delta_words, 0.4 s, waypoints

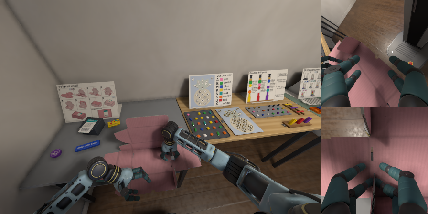R 51 648 298, 2 99 -12, -99 0 -12, 29, tips 18 -27 131, 19 18 131, -19 5 126, -19 -8 127. L -86 594 135, 68 73 -9, -57 45 -69, 63, tips 19 40 131, 19 -40 131, -19 -39 131, -19 40 131. Base. Camera 1445, 0 65 76, 100 0 0

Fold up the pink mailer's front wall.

R left 1 down 8 tipnear 1 close 1t500500500i500500500m500489495r500515493 L right 20 down 16 near 45 tipnear 22 ccw 19 tipright 18 open 1t500500500i500500500m500500500r500500500 B500500500
